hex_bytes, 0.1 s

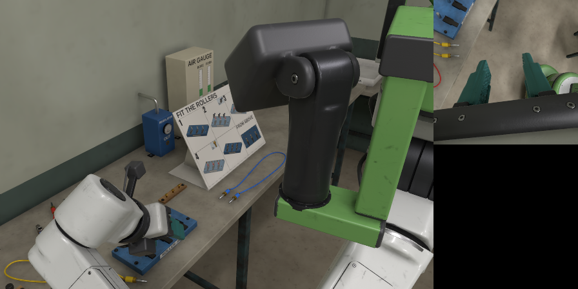R -95 494 523, 30 76 58, 94 -34 -4, 47. Base. Camera 798, 0 49 87, 100 0 0

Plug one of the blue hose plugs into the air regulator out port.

8008008008008008007FF84F7547F2
